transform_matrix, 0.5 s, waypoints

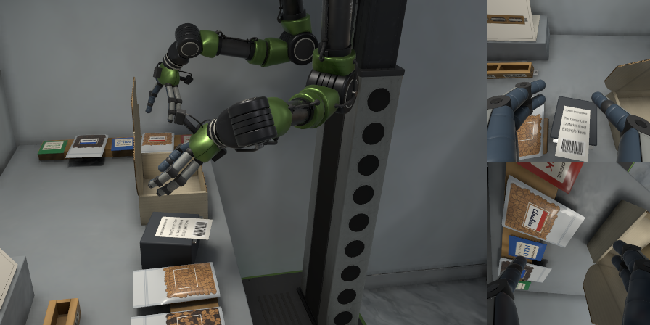R 411 -206 957, 24 23 -94, -49 87 9, 122, tips 0 -70 146, 12 69 147, -12 69 147. L 436 315 1019, 75 -13 -64, -17 -99 0, 65, tips 0 41 145, 12 -41 147, -12 -41 147. Base. Camera 465 1151 1463, -20 -87 -45, -98 21 3
right matrix: -0.840 -0.487 0.238 0.411 -0.440 0.869 0.226 -0.206 -0.317 0.085 -0.945 0.957; gripper: 0.122; thumb: 0.000 -0.070 0.146; index: 0.012 0.069 0.147; middle: -0.012 0.069 0.147
left matrix: 0.634 -0.172 0.754 0.436 -0.113 -0.985 -0.130 0.315 0.765 -0.003 -0.644 1.019; gripper: 0.065; thumb: 0.000 0.041 0.145; index: 0.012 -0.041 0.147; middle: -0.012 -0.041 0.147
base: 0.000 0.000 0.000

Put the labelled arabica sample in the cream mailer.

right matrix: -0.315 -0.949 -0.006 0.424 -0.946 0.314 -0.083 -0.211 0.081 -0.021 -0.996 0.940; index: 0.012 0.069 0.146; middle: -0.012 0.069 0.146
left matrix: 0.635 -0.173 0.753 0.436 -0.112 -0.985 -0.132 0.315 0.765 -0.001 -0.645 1.019; thumb: 0.000 0.042 0.146
